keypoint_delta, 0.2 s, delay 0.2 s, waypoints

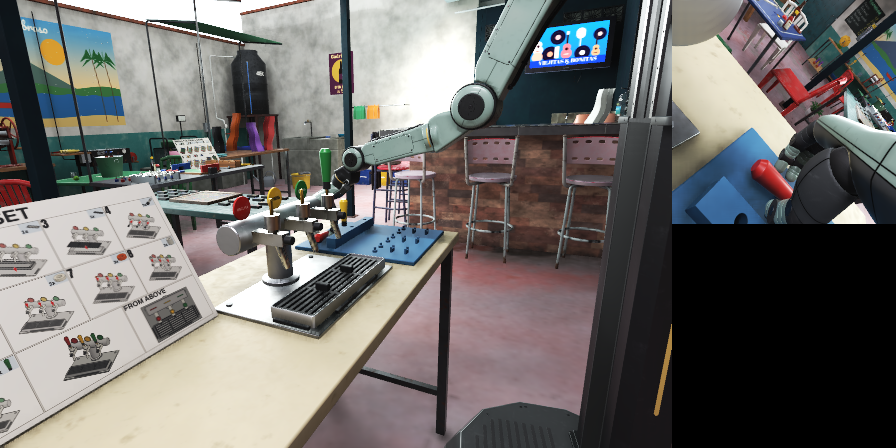R -53 332 1173, 6 98 16, -94 0 34, 35, tips 20 29 149, 31 83 150, 8 83 150, -13 48 80. Base. Camera 1149, -1 25 97, 100 4 0

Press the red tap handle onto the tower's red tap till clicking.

R498501499506500499497501502t500500500i500500500m500500500r500500500 B500500500
